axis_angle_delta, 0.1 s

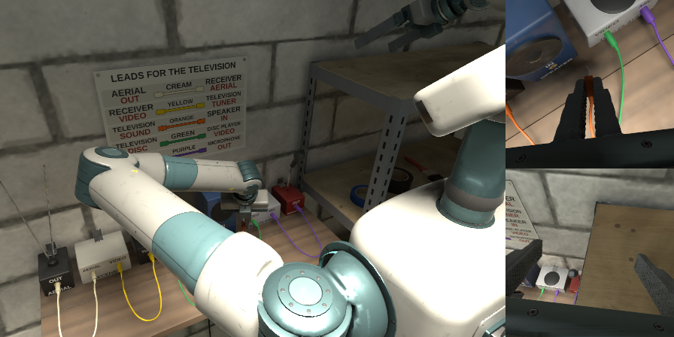R 551 -331 621, 79 14 -59, 7 -99 -14, 128. L 613 24 101, 36 -17 -92, -43 -90 1, 10. Base. Camera -127 425 817, 74 -43 -52, -48 -87 3

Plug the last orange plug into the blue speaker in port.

right position: 0.0 0.0 0.0
left position: 1.1 2.6 -2.7; rotation: 0.02 -0.07 1.00 13.5; gripper: 0.0
base: 0.0 0.0 0.0
